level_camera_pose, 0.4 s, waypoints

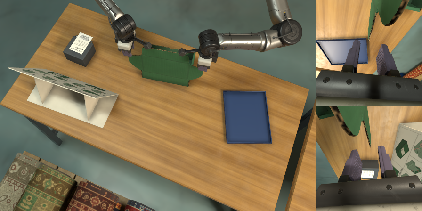R -147 1200 782, 0 100 2, -23 2 -97, 33. L 183 1199 704, 1 100 2, 23 -3 97, 34. Base. Camera 1449, -1 92 39, 100 1 0
R463800446500600502477502403033 L546800426501600502523497597034 B500500500

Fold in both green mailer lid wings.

R464806446 L546806426501600502523498597034
